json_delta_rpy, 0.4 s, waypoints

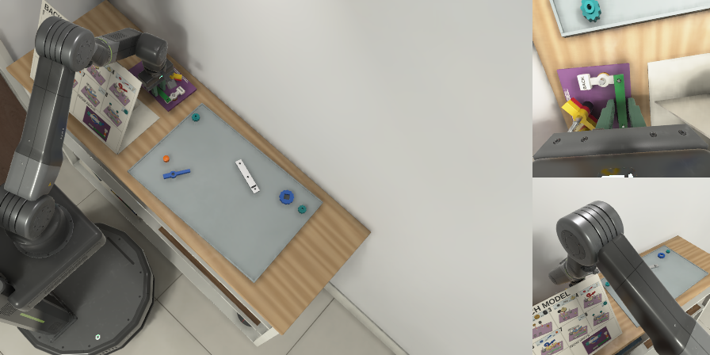R 627 142 893, 0 1 -100, -100 3 0, 24. Base. Camera 96 -619 2376, 35 18 -92, 67 -73 11

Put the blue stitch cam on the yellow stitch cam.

{"arm": {"position": {"x": 0.8, "y": -16.0, "z": 22.3}, "rotation": {"roll": -0.5, "pitch": 0.0, "yaw": 0.0}}, "base": {"forward": 0.2, "left": 0.0, "turn_left": 0.0}}
